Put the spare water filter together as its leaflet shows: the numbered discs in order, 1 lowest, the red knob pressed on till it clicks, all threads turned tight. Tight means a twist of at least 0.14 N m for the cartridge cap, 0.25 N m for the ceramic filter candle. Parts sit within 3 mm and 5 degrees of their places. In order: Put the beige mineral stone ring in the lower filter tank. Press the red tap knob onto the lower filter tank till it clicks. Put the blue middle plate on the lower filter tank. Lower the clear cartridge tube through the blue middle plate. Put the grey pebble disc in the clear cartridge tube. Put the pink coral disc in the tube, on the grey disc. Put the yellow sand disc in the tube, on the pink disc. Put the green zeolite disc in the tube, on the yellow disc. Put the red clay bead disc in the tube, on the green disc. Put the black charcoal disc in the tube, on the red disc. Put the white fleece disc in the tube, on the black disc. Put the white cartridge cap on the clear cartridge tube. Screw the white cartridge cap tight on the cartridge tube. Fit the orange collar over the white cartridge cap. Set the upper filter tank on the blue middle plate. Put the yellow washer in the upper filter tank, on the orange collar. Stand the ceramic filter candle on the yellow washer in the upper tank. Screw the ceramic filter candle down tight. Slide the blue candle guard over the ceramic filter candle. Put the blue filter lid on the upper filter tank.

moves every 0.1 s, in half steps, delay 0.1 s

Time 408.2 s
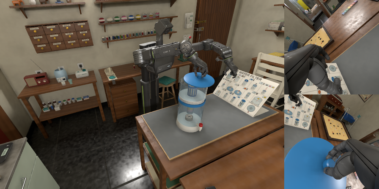C532 R582597451501600502594500466019t512522604i521551605m505556605r492536547l482535543e490571480 L663630506500600500461500592034t513493593i513429593m505463562r492466556l482467550e652588603

R479506539489500499500
R472514550486500499500e454494508
R474522546486500499500
R480528533
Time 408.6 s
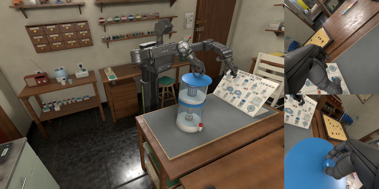C532 R579599456501600496594498466019t512522604i521551606m505556605r492536547l482535543e485571481 L663631505499600500461500592034t513493593i513429593m505463562r492466556l482467550e652588603

R490530516
R495522507
hold
hold
